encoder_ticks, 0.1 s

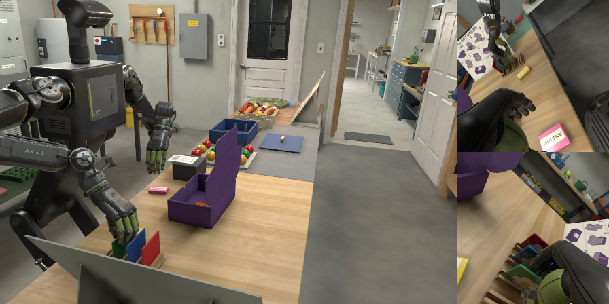R joints 42 88 -70 131 33 -51 64, 372 -351 82, -1 -6 -100, 100 0 -1, 23, tips 15 28 124, 21 66 125, 4 66 126, -13 66 121, -27 68 110. L joints 13 29 -34 142 53 -92 -14, 256 56 107, 0 0 -100, -19 98 0, 68, tips 15 -5 125, 21 -88 126, 4 -88 125, -12 -89 121, -27 -89 109. Torso joints 446. Base. Camera 853 -1035 617, -26 90 -34, 96 28 3
2524,3050,1250,3534,2421,1468,2775,23,15,28,124,21,66,125,4,66,126,-13,66,121,-27,68,110,2201,2383,1661,3658,2649,997,1884,68,15,-5,125,21,-88,126,4,-88,125,-12,-89,121,-27,-89,109,446,0,0,2048

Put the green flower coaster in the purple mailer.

2524,3048,1250,3532,2422,1468,2774,13,15,33,124,21,61,125,4,60,126,-13,62,121,-27,63,110,2201,2383,1661,3658,2648,997,1884,68,15,-4,125,21,-89,126,4,-88,125,-12,-89,121,-27,-91,108,446,0,0,2048
